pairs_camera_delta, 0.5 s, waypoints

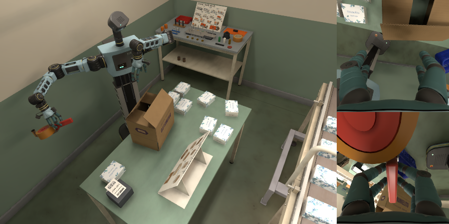R -755 86 1502, 44 78 45, -15 -44 89, 15, tips 19 -17 130, 19 14 131, -19 14 130, -19 -17 130. L -202 -259 1520, -1 71 70, -37 65 -67, 109, tips 19 63 131, 19 -63 132, -19 -63 131, -19 63 131. Base. Camera 1338, -6 -70 -72

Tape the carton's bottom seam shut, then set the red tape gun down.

R: position x=+125 y=-11 z=-76 rotation rx=-4.5 ry=+14.3 rz=-9.8 grip=-15 thumb thumb_x=+0 thumb_y=+28 thumb_z=-15 index index_x=+0 index_y=-44 index_z=-37 middle middle_x=+0 middle_y=-42 middle_z=-32 ring ring_x=+0 ring_y=+44 ring_z=-34 | L: position x=+29 y=+9 z=-12 rotation rx=-2.2 ry=-19.2 rz=-14.8 grip=+1 thumb thumb_x=+0 thumb_y=+0 thumb_z=+0 index index_x=+0 index_y=+0 index_z=+0 middle middle_x=+0 middle_y=+0 middle_z=+0 ring ring_x=+0 ring_y=+0 ring_z=+0 | base forward=+0 left=+0 turn_left=+0.0
